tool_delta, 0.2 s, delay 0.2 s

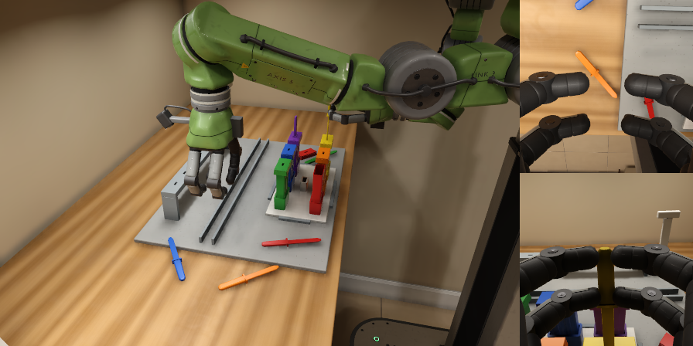R 159 335 933, -97 1 23, 23 0 97, 7, tips 18 -12 130, 18 11 130, -18 12 131, -18 -12 131. L -75 370 603, 0 100 0, 24 0 97, 24, tips 18 20 131, 18 -20 130, -18 -20 130, -18 20 131. Base. Camera 549, 0 49 87, 100 0 0

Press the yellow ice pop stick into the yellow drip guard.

R467500501500500500493t500504498i500491494m500490494r500511494 L500500500500500500501t500500500i500499500m500499500r500501499 B500500500
